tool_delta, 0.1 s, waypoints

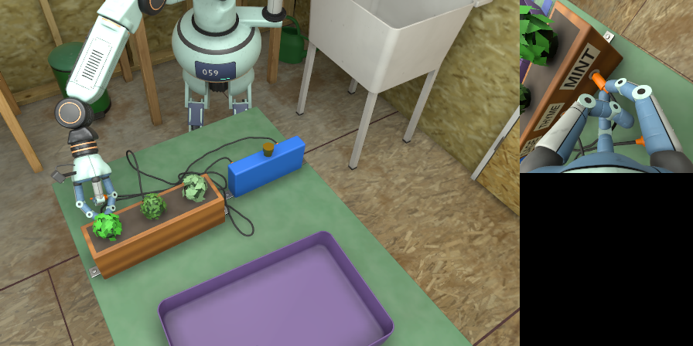R -345 868 578, 26 68 -68, -49 70 52, 15, tips 0 28 101, 8 2 144, -10 2 145. Base. Camera 1723, 3 77 64, 100 -4 0

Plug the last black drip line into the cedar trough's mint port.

R499490508500500500498t500500500i484496491m517496491 B500500500
